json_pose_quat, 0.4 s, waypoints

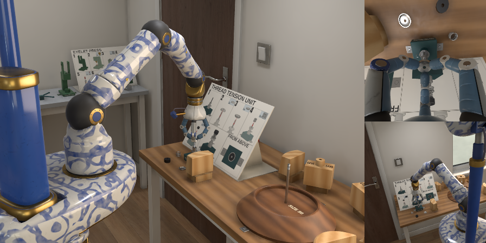R 601 1 95, 0 1 -100, 86 50 0, 22, tips 0 -21 132, 16 8 133, -17 9 132. Base. Camera -722 -927 719, 76 57 -32, 60 -80 0
{"arm": {"position": [0.601, 0.001, 0.095], "rotation": [0.001, -0.498, -0.867, -0.002], "gripper": 0.022, "thumb": [0.000, -0.021, 0.132], "index": [0.016, 0.008, 0.133], "middle": [-0.017, 0.009, 0.132]}, "base": [0.000, 0.000, 0.000]}

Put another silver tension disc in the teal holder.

{"arm": {"position": [0.601, 0.001, 0.089], "rotation": [0.001, -0.499, -0.867, -0.003], "gripper": 0.008, "thumb": [0.000, -0.018, 0.131], "index": [0.013, 0.006, 0.131], "middle": [-0.012, 0.008, 0.129]}}
